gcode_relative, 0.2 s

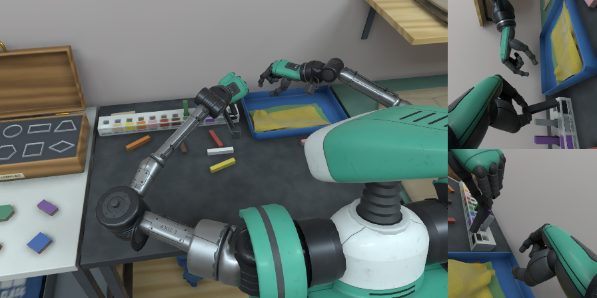R 724 29 904, 31 36 -88, 56 68 48, 17, tips 15 24 124, 15 69 126, 6 43 74, -10 40 66, -21 39 59. L 669 162 928, 71 7 -70, -37 89 -28, 3, tips 15 -32 125, 16 -56 126, 7 -45 64, -10 -43 57, -22 -41 52. Base. Camera -183 343 1593, 69 -13 -72, -18 -98 1

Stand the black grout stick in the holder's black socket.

T2 G91 G1 X4.7 Y-8.2 Z-0.3 A3.7 B-1.3 C-4.8 S0.0
